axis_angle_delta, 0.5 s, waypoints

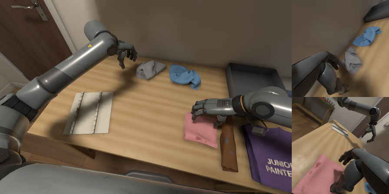R 395 -202 71, 2 2 -100, 26 97 3, 72, tips 17 2 124, 28 91 125, 6 91 125, -17 91 121. L 632 172 131, 2 -2 -100, -87 50 -3, 56, tips 17 -10 124, 27 -82 124, 6 -83 124, -16 -83 121. Base. Head 8 55. Camera 122 10 580, 57 8 -82, 14 -99 0

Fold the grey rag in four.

right position: 6.8 0.6 7.1; rotation: 0.05 0.02 -1.00 9.6; thumb: 0.0 0.0 0.0; index: 0.0 0.0 0.0; middle: 0.0 -0.1 0.0; ring: 0.0 0.0 0.0
left position: 0.0 0.0 0.0; gripper: 5.6; thumb: 0.0 0.0 0.0; index: 0.1 0.0 0.0; middle: 0.0 -0.1 0.0; ring: 0.0 0.0 0.0
base: 0.0 0.0 0.0
